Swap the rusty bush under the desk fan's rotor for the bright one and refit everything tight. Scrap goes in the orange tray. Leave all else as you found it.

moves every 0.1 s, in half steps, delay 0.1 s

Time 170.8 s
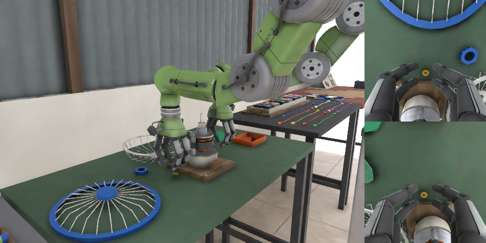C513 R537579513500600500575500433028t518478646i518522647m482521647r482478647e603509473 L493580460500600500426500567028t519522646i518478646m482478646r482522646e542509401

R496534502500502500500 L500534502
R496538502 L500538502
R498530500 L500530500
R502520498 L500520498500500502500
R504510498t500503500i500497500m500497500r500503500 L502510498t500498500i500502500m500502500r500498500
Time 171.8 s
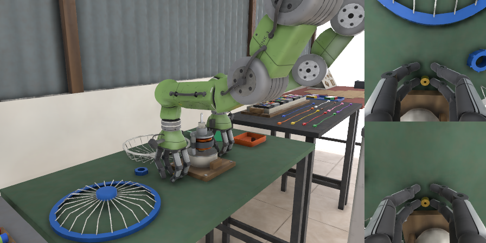C513 R536589513500600500574500433017t518484646i518517647m482517647r482483647e601510474 L493590460500600500425500567020t519518646i518482646m482482646r482518646e541511402

Rt500505500i500495500m500500499r500500499 Lt500496500i500504500m500504500r500496500
Rt500505500i500495500m500500499r500500499 L502500498t500496500i500504500m500499500r500501500
Rt500505500i500495500 Lt500496500i500504500m500499500r500501500
Rt500505500i500495500 Lt500496500i500504500
Rt500504500i500495500 Lt500496500i500504500
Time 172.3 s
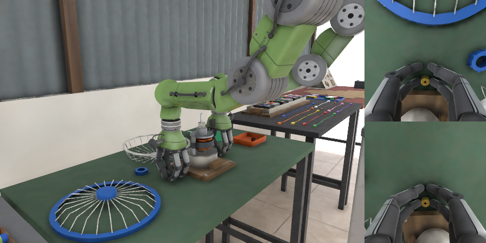C513 R536589513500600500574500433002t518492647i518510647m482516647r482483647e601510474 L493590460500600500425500567008t519511646i518488646m482483647r482517647e541511402

Rt500501499i500497498m500496499r500504499 Lt500496500i500504500
Rt500504497i500492496m500491497r500509497 Lt500496500i500504500
Rt500502498i500496497m500495498r500505498 Lt500497500i500505500
Lt500499500i500503499m500504499r500496499
R500496498 L502496500t500498500i500503500m500502500r500498500
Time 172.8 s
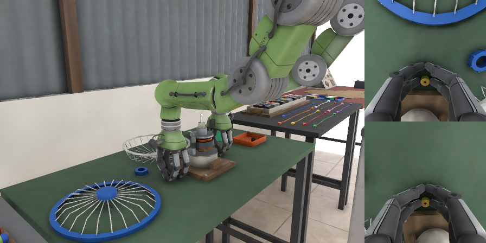C513 R536589513500600500574500433000t518494646i518507646m482515646r482484646e601510475 L493590460500600500425500567000t519506647i518492647m482483647r482517647e541511402

R500480498i500497499 L502480500i500503500m500505500r500495500
R500462496 L504460500t500497499i500506498m500504499r500496499
R495438486 L513438509t500496498i500507497m500505498r500495498
R490420471 L523420516
R486410465 L527410522m500504498
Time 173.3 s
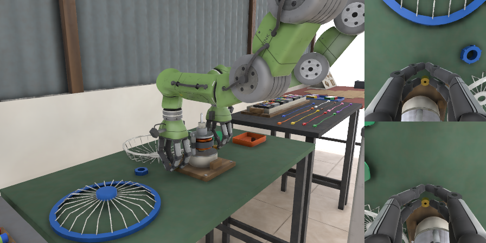C513 R535577510500600500574500433000t518494646i518507646m482515646r482484646e603509473 L496577462499600500425499567000t519506647i518494647m482484647r482516647e543509401

R486410463 L529408524
R482412461 L532410526
R481416459 L536416526t500497498i500505497
R479430455 L540432531
R481450455 L542452533
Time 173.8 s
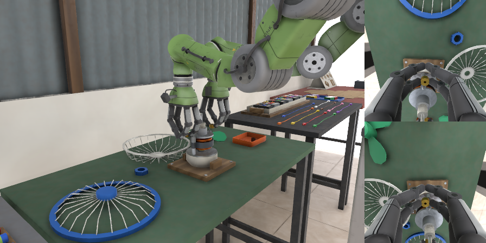C513 R531556501500600500574501433000t518494646i518507646m482515646r482484646e602505472 L503556469499600500425499567000t519506647i518494647m482484646r482515647e543505402

R488480471 L527482522t500497499
R497504490 L510504507i500504498
R500510498 L502512500t500498499
R502508498 L500508498
R502504498
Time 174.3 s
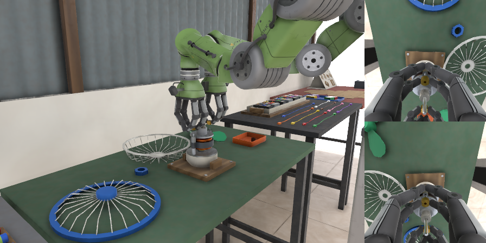C513 R528553496500600500574500433000t518494646i518507646m482515646r482484646e600503472 L508554472500600500425500567000t519506646i518493646m482484646r482515647e542504405

hold
hold
hold
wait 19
R502506498 L502506500
R502514498 L502514500
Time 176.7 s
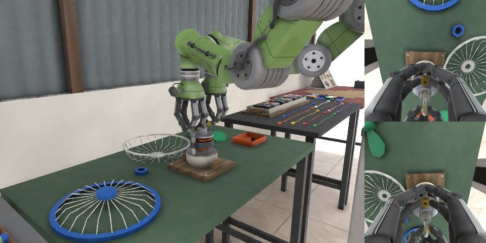C513 R528554496500600500574500433000t518494646i518507646m482515646r482484646e601503472 L508554472500600500425500567000t519506646i518493646m482484646r482515647e543504404

R500514500 L500514500
R500510500 L500508500
R502506498 L502508498i500503498
R502506498 L502506498
L502502498
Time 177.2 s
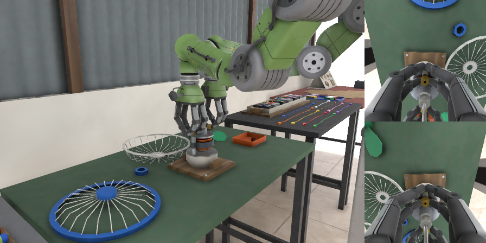C513 R528557496500600500574500433000t518494646i518507646m482515646r482484646e601504471 L508558472500600500425500567000t519506646i518493646m482484646r482515647e543505404

hold
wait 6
L500500500i500504499
R502502498 L500504500
R502506498r500504499 L502506498t500499499
Rt500499500i500500499m500497499r500503499 Lt500502499i500500499m500503499r500497499
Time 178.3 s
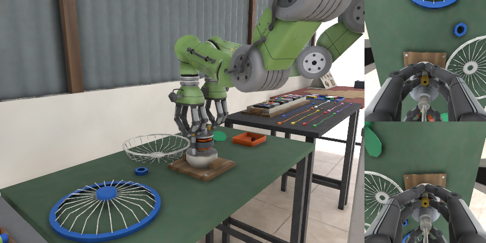C513 R529558496500600500574500433000t518494646i518507646m482515646r482484646e601505471 L508559473500600500425500567000t519506646i518493646m482484646r482515646e543505404

Rt500493500i500506500m500499500r500501500 Lt500508500i500493500m500501500r500500499
Rt500490501i500509501m500502501r500499501 Lt500511500i500489500m500499500r500501500
Ri500509501 Lt500509501i500490501r500501500
Lm500499500
R500500498 L500500498
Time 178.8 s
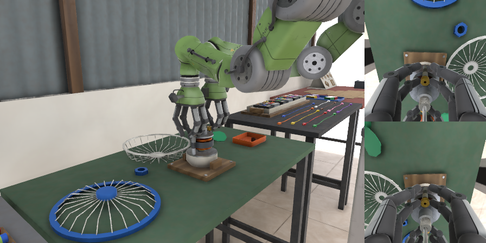C513 R529558496500600500574500433015t518484647i518515646m482517647r482482647e601505471 L508559472500600500425500567018t519517646i518484646m482483646r482517646e543505404

R494498494t500499500 L494498494
R491498487 L491498487
R489498485 L489498485t500499500i500501500
R491498485 L491498485
R507498488 L507498490
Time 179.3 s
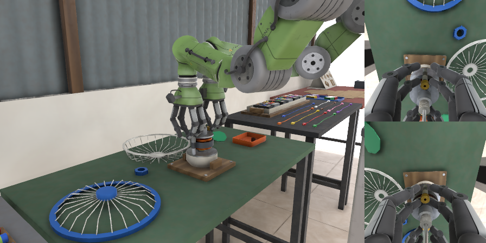C513 R526558493500600500574500433018t518483647i518517647m482517647r482483647e599505471 L505559470500600500425500567019t519517647i518483647m482483646r482517646e543505403

R522498495 L522498497
R531498510 L531498510
R529500524 L531498522
R520502531500500500500r500506498 L522500529500502498500
R508500531r500509497 L508500529r500492498
